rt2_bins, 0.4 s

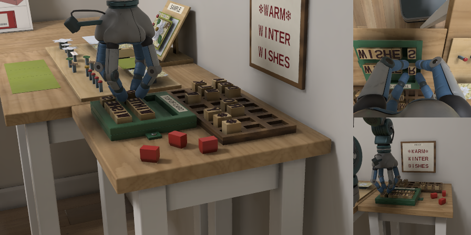R 484 -139 46, 0 0 -100, 76 65 0, 30, tips 0 -24 157, 24 0 158, 0 24 157, -24 0 157. Base. Camera 155 -1108 337, 38 86 -33, 91 -41 -4

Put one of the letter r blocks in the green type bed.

0 128 128 127 128 128 128 213 128 129 128 128 128 128 128 128 128 128 128 128 128 128 128
